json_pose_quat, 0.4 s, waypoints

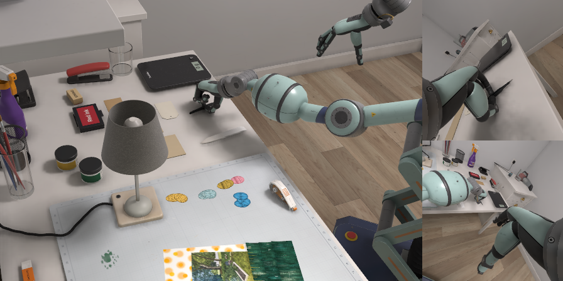R 437 -15 220, 0 0 -100, 100 0 0, 96, tips 15 -12 123, 21 106 124, 4 106 125, -13 107 122. L 804 107 -1, 28 10 -95, -86 46 -21, 0, tips 18 -36 106, 19 -54 107, 6 -45 65, -10 -42 57. Camera 295 1382 984, 27 -73 -63, -92 -38 4
{"right": {"position": [0.437, -0.015, 0.220], "rotation": [0.000, -0.707, -0.708, 0.000], "gripper": 0.096, "thumb": [0.015, -0.012, 0.123], "index": [0.021, 0.106, 0.124], "middle": [0.004, 0.106, 0.125], "ring": [-0.013, 0.107, 0.122]}, "left": {"position": [0.804, 0.107, -0.001], "rotation": [0.149, -0.519, 0.841, -0.032], "gripper": 0.000, "thumb": [0.018, -0.036, 0.106], "index": [0.019, -0.054, 0.107], "middle": [0.006, -0.045, 0.065], "ring": [-0.010, -0.042, 0.057]}}

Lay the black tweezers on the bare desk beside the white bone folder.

{"right": {"position": [0.436, -0.015, 0.220]}, "left": {"position": [0.805, 0.107, -0.011], "rotation": [0.150, -0.519, 0.841, -0.033], "thumb": [0.019, -0.040, 0.105], "index": [0.020, -0.049, 0.105], "middle": [0.006, -0.044, 0.064], "ring": [-0.010, -0.043, 0.057]}}
